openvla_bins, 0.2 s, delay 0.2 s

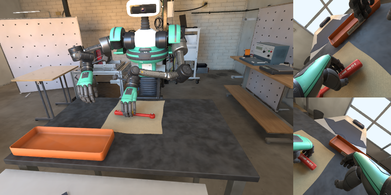R -268 0 797, 18 89 41, -1 42 -91, 50, tips 15 14 124, 21 79 126, 4 79 125, -12 80 122, -28 82 109. L -100 82 822, 5 90 43, 24 -42 87, 22, tips 16 -25 125, 21 -63 126, 4 -63 126, -12 -64 122, -28 -59 109. Base. Camera 438, -4 -91 -42

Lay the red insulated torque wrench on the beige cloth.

136 136 123 128 127 130 134 128 128 128 128 128 128 128 128 128 128 128 128 128 128 128 128 123 126 128 128 128 77 128 130 128 128 126 128 128 127 128 128 126 128 128 126 128 128 128 128
